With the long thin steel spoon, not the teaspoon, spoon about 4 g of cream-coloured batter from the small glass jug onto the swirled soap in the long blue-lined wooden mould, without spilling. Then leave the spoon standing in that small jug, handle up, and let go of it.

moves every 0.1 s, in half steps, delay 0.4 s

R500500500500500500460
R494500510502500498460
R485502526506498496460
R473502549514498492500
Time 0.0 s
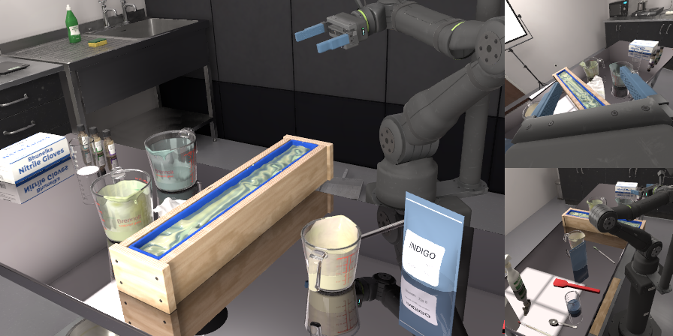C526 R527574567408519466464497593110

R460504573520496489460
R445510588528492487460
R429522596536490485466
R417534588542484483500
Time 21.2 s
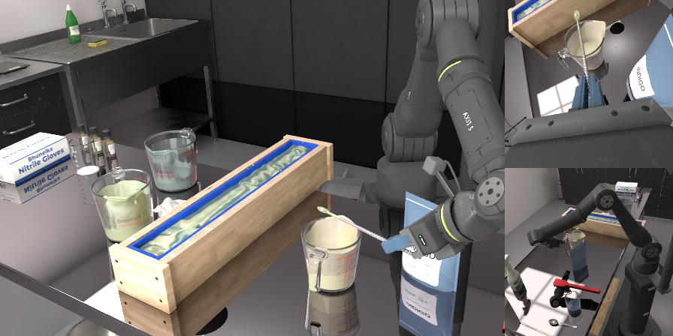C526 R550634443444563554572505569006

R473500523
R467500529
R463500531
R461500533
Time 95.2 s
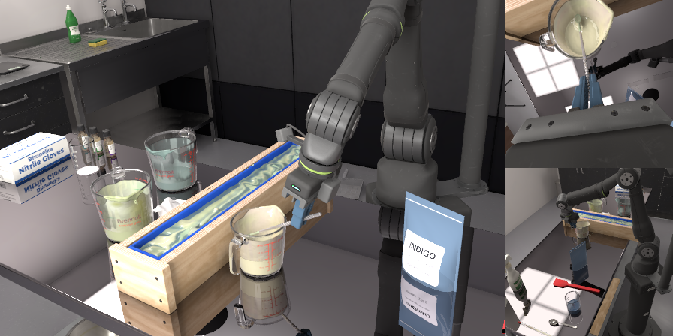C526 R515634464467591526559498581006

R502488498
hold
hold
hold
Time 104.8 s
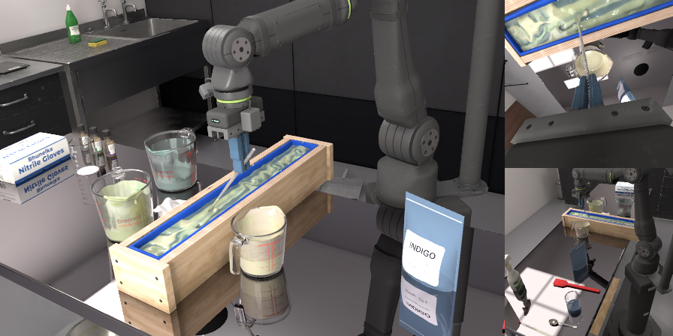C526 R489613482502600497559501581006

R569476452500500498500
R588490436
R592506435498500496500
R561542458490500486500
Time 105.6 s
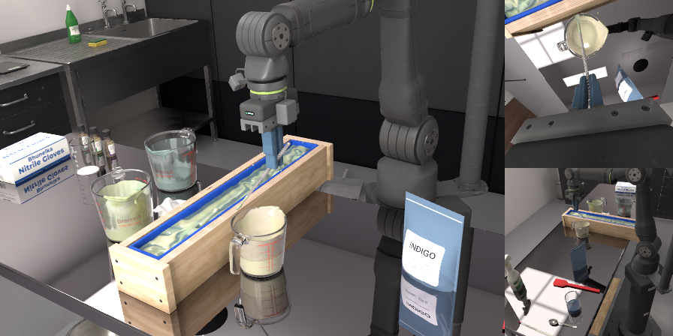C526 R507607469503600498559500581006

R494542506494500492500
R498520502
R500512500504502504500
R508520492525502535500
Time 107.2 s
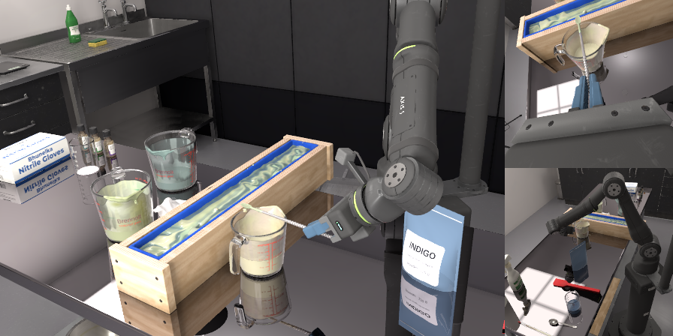C526 R518635461435560547559500581006

hold
hold
hold
hold
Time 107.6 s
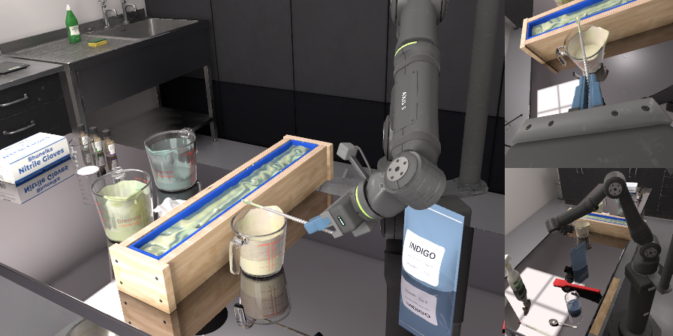C526 R519633461435560547559500581006

hold
hold
hold
R496500502
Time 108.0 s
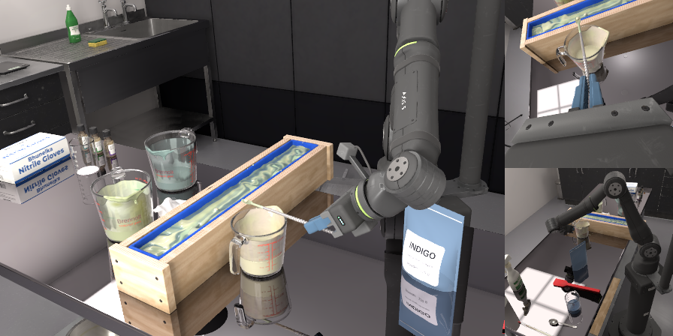C526 R519633461435560547559500581006

R492500506502500502500
R480502515
R467502523
R453502531
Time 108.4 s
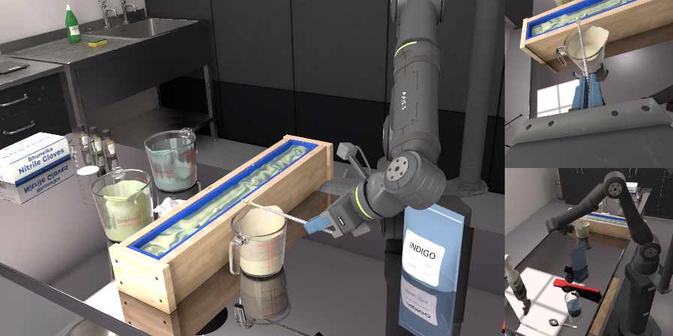C526 R519633461435560547559500581006

R447504537
R443506538
R445504536498500498500
R457484529488500484500
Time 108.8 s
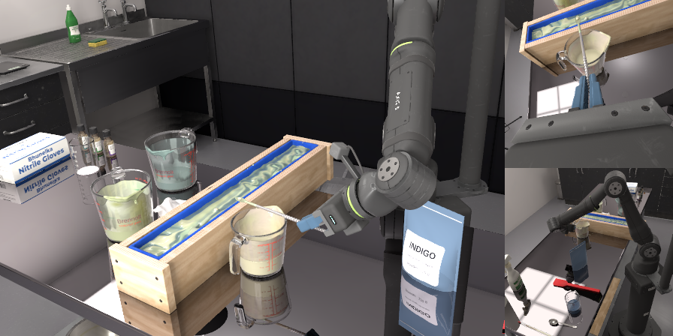C526 R514634464435559548559500581006

R469462521475500465500
R477446517463500453500
R480446513461500447500
R475444517460500445500
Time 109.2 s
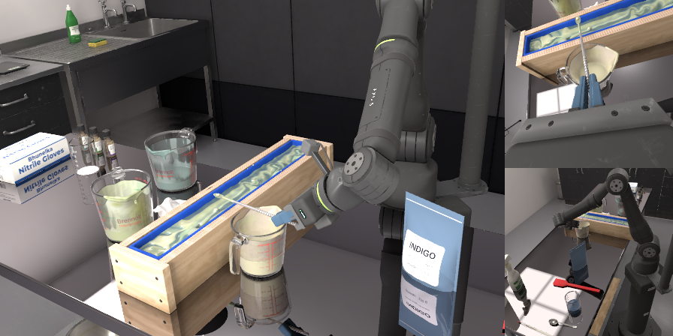C526 R503635472435560548559500581006

R471448521460500445500
R465450527459500447500
R461458525463500453500
R473474517477500469500
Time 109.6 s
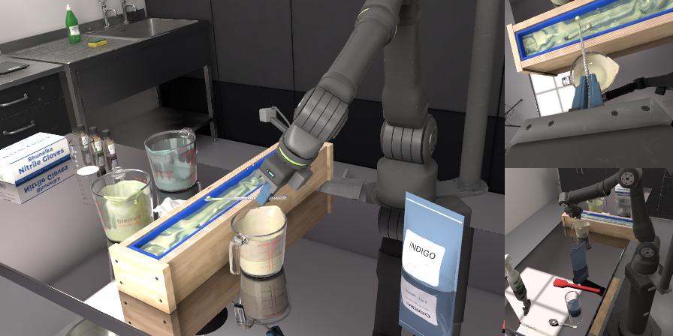C526 R497625476459586530559499581006

hold
hold
R500498500
R504482498
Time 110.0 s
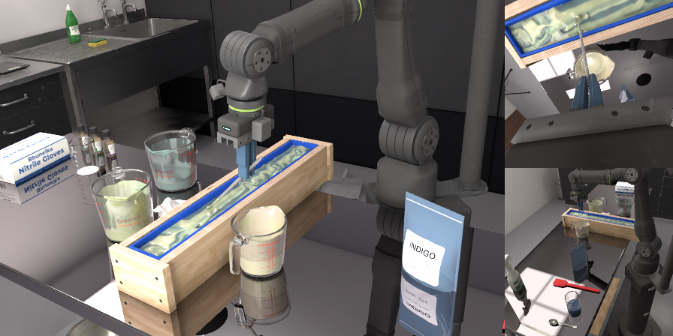C526 R490614481496600502559500581006

R514466490
R541468471
R569478452
R590490439500500498500
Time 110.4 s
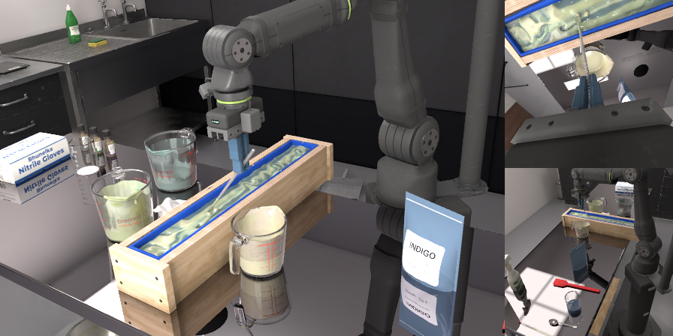C526 R489613482501600499559500581006

R592506439496500496500
R561540460490500486500
R524570485483500477500
R496584502483500477500
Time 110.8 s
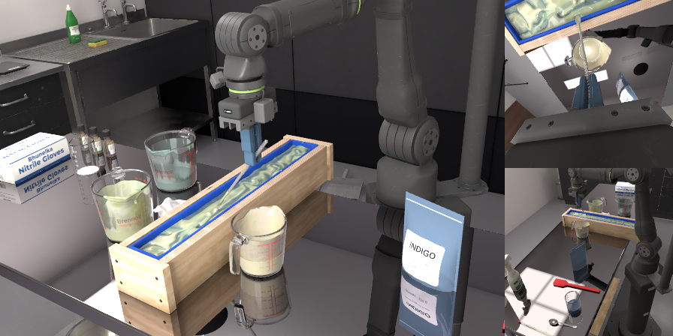C526 R497607476501600499559500581006

R492578508485500482500
R492558508490500488500
R494540506494500492500
R496522502
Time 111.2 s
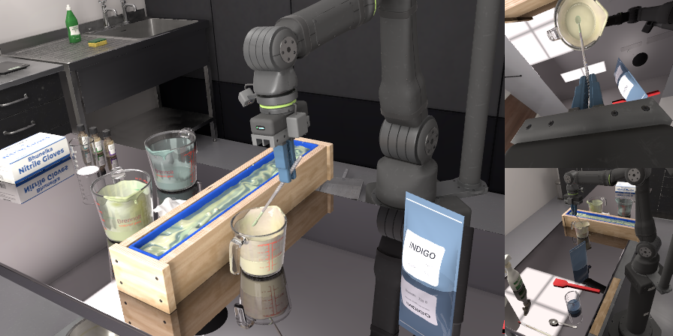C526 R510617467512599491559500581006

R500512500504500504500
R510520492527500535500
R521530481550500565500
R535522469562500584500
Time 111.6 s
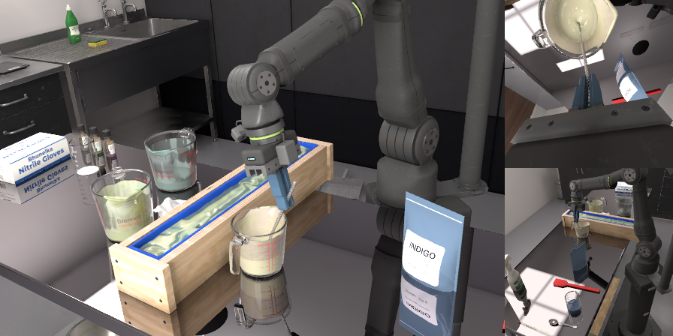C526 R509628468520597485559500581006

R543512465563500590500
R535524473565498590500
R520534485562498586500
R512504490536500555500
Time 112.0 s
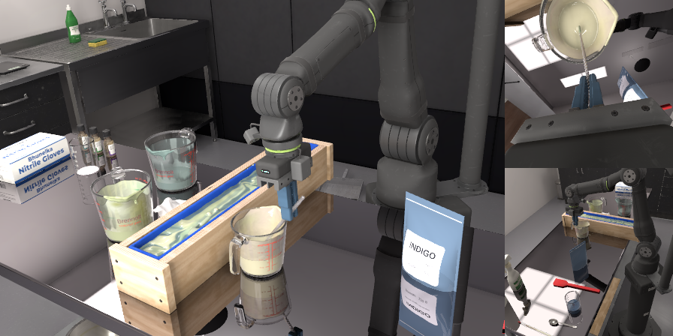C526 R511633467497600504559499581006

R512470492
R506470498502500502500
hold
R500500500
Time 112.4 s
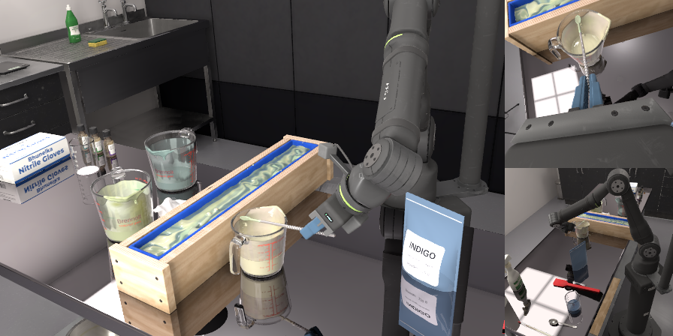C526 R517638462440567545559499581006

hold
hold
hold
hold
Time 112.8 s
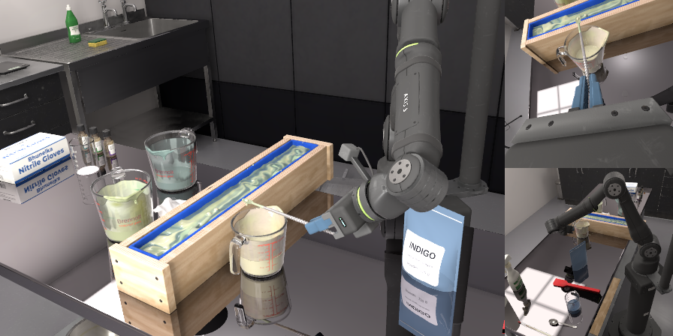C526 R519633461435559548559500581006

hold
hold
hold
R496498504
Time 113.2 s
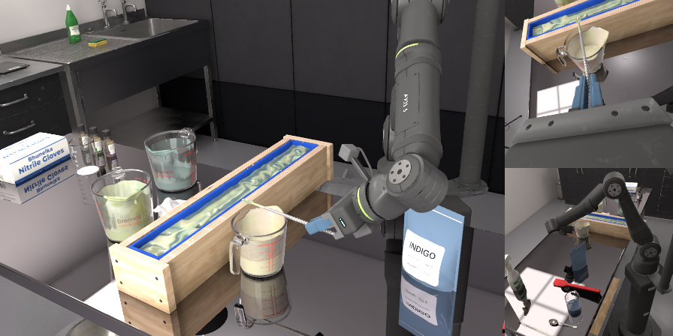C526 R519633461435558548559500581006

R488500508
R478500515
R467502521
R453502529
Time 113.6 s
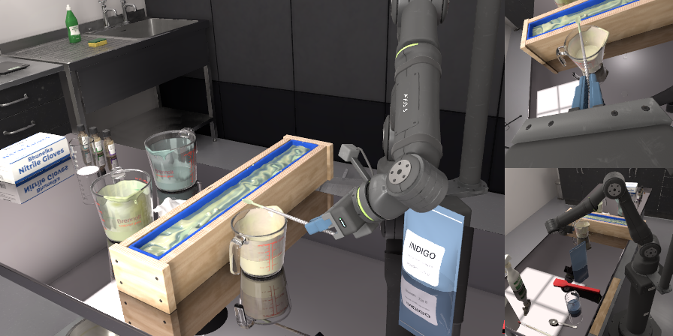C526 R519634461435559548559500581006

R443504534
R441506536
R443504534498500498500
R455484527486500484500
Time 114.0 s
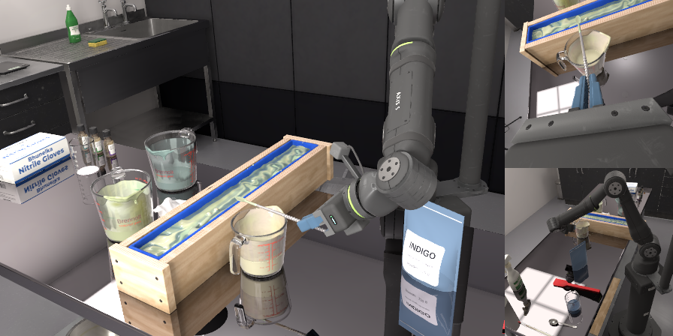C526 R515634464435559548559500581006

R471462519475500465500
R477448517465500453500
R480446513461500447500
R475444517458500445500
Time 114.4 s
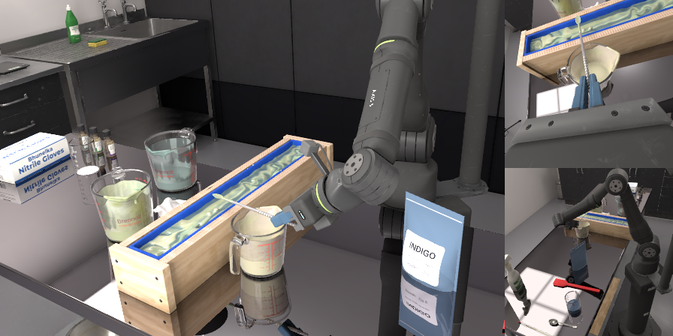C526 R502635471435559548559500581006

R471448521458500445500
R463452527459500447500
R461458525463500453500
R475474517477500471500
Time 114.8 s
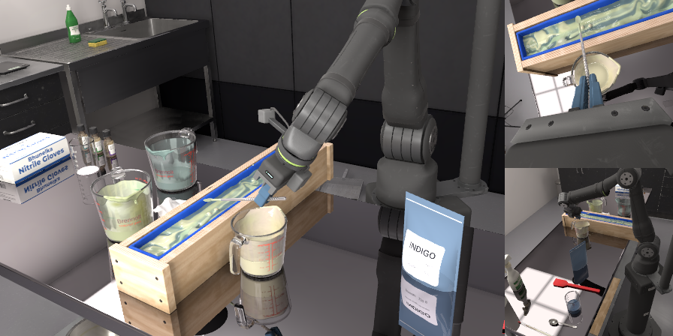C526 R497625475459586531559499581006

R494492506492500490500
hold
R500498498
R504482496502500500500
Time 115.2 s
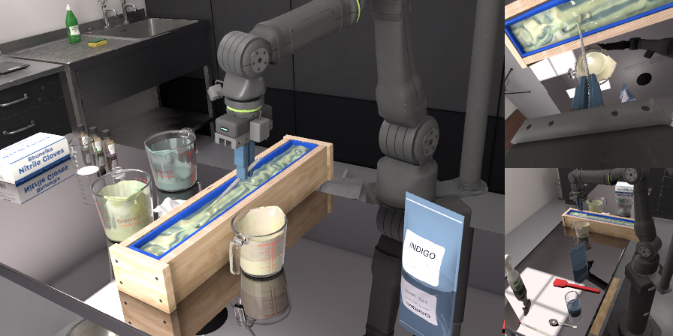C526 R489614480497600502559501581006

R512468492
R543468475
R571476454
R594488441
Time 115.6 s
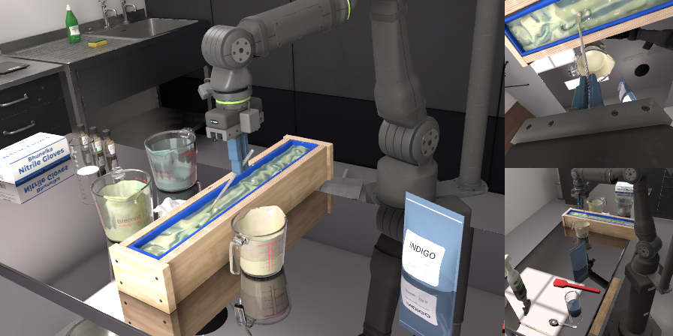C526 R488613481501600498559501581006

R594506441496500496500
R565540460488500486500
R522572487485500478500
R498584502483500475500
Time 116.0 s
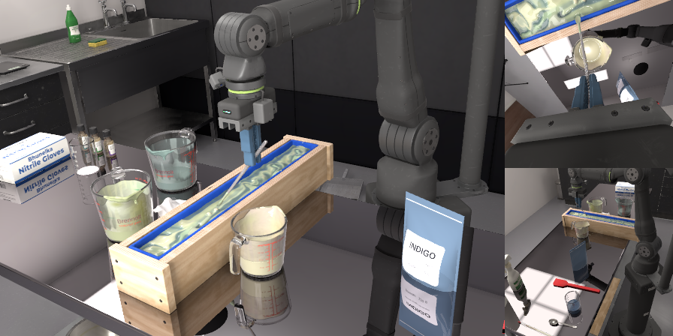C526 R497607475501600499559500581006

R490576508487500482500
R490558508490500488500
R496540504494500492500
R498520504
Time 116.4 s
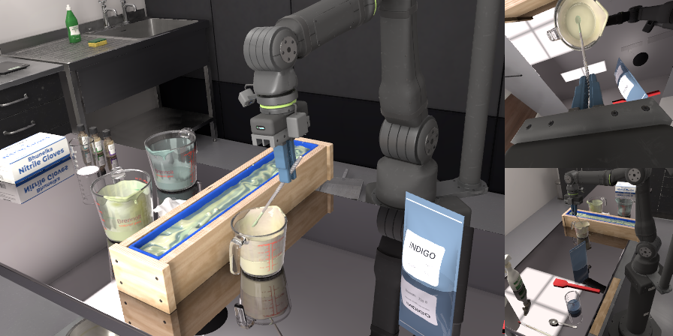C526 R510615467510599493559500581006

R500514500504500504500
R508520490525500535500
R521530481550500565500
R537522469562500584500
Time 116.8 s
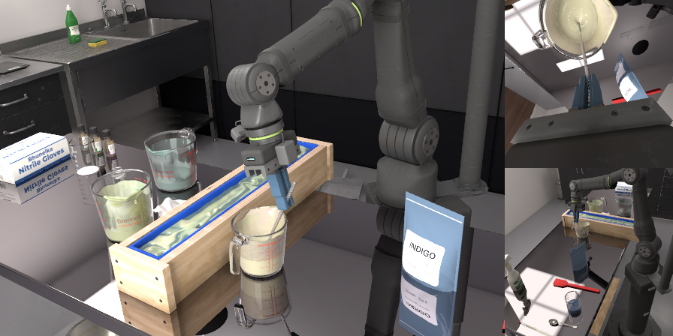C526 R509628468521597485559500581006

R545512463565498590500
R535524475565498590500
R518534487560500586500
R512504490536500555500
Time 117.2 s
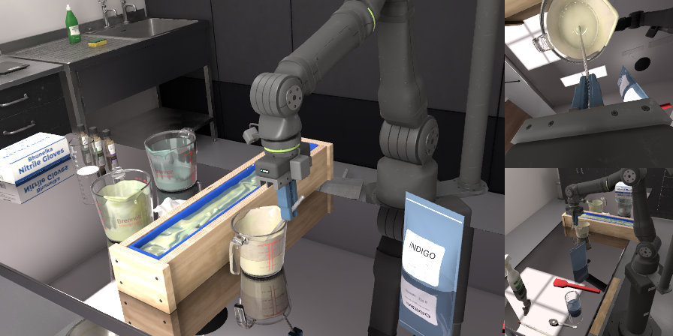C526 R511632467498600503559499581006

R512472492
R506470498
R502490498
R500498500
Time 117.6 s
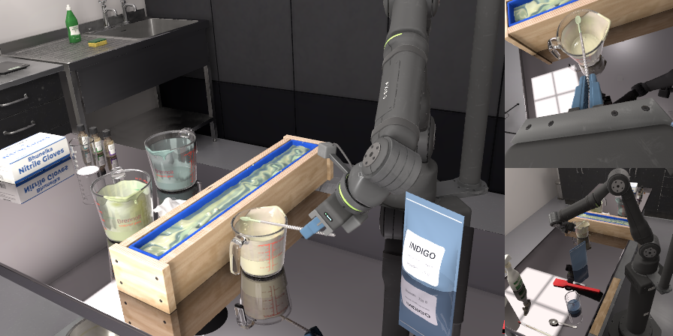C526 R517638462441567544559499580006

hold
hold
hold
hold
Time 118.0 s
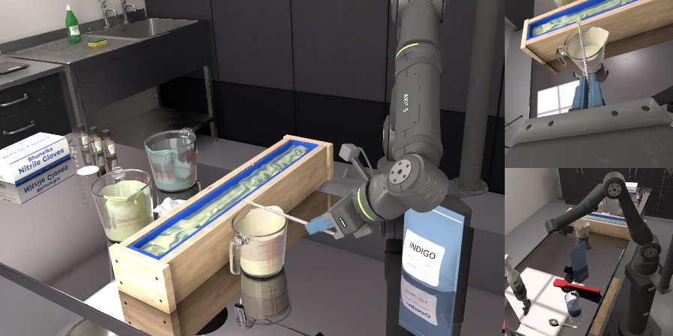C526 R519633461435558548559500581006

hold
hold
hold
hold
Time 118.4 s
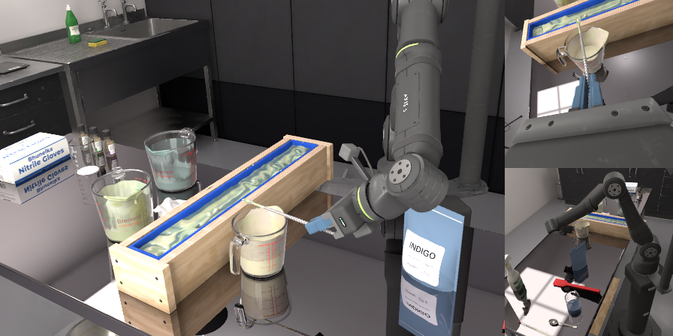C526 R519633461435558548559500581006

R496500504
R490500508
R478500513
R465502519
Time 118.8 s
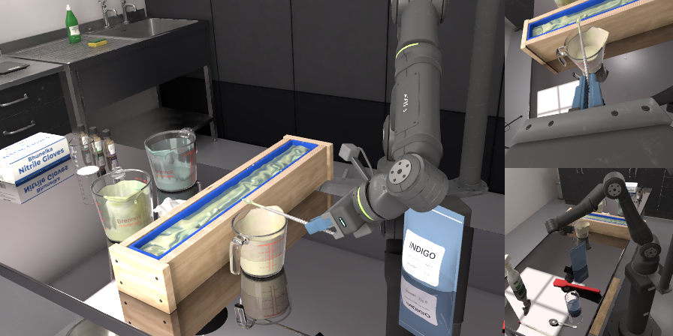C526 R519633461435558548559500581006

R453504527
R443504532
R439506536
R443504534498498498500
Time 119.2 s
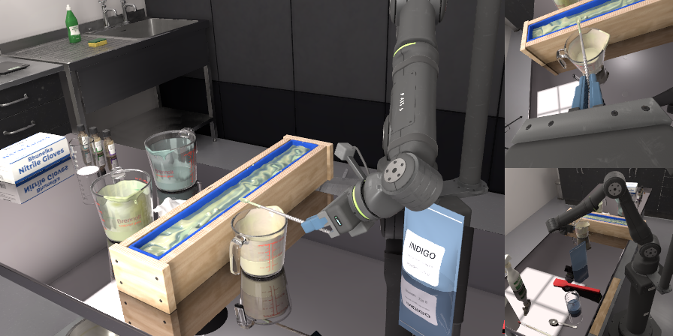C526 R517633462435558548559500581006

R455484525488498484500
R468462517475500465500
R476448515465502453500
R480444513461500447500
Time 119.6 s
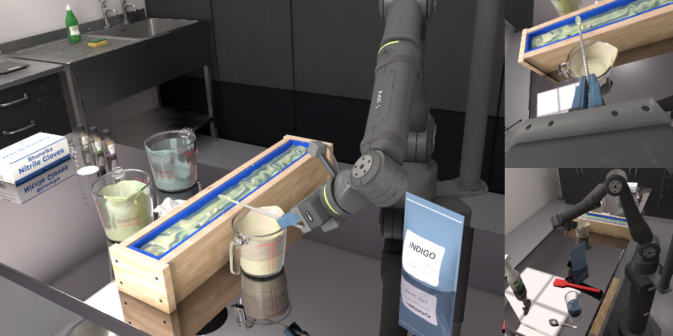C526 R505635469435559548559500580006

R477444517460500445500
R471446521458500445500
R463452525459500447500
R459456527461500451500
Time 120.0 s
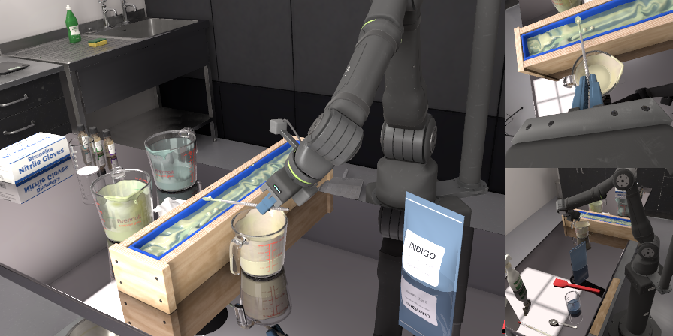C526 R497628474450578537559499580006

R475474517477500469500
hold
hold
R500498500
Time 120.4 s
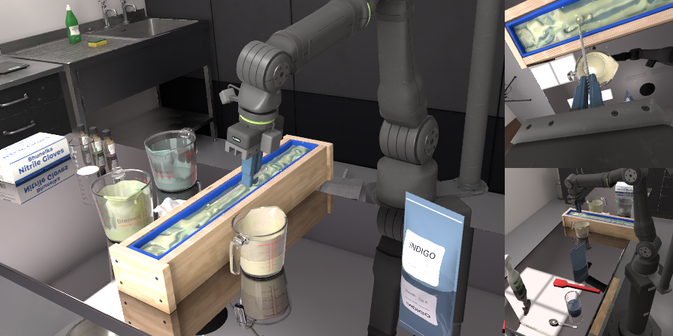C526 R491617478488599509559500581006

R504482498
R514468492
R543468473
R573476454
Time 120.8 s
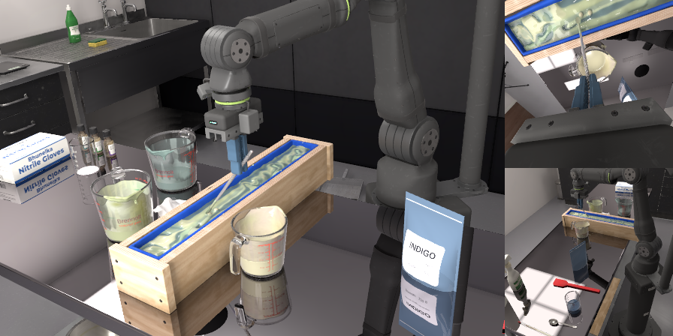C526 R488613480501600499559500581006

R594488445500500498500
R598504443496500496500
R565540462490500486500
R528572487485500478500
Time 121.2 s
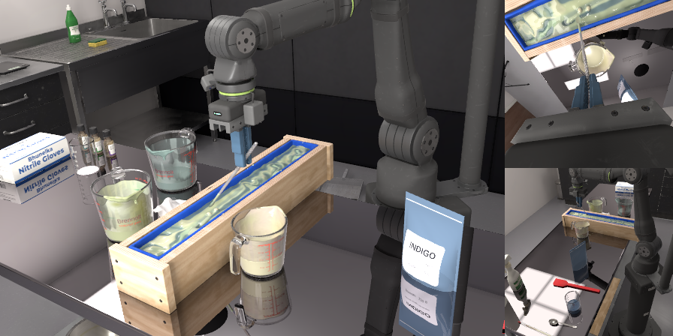C526 R494607476501600499559500581006

R498584504483500475500
R492576508485500482500
R490562508490500488500
R494540504494500492500
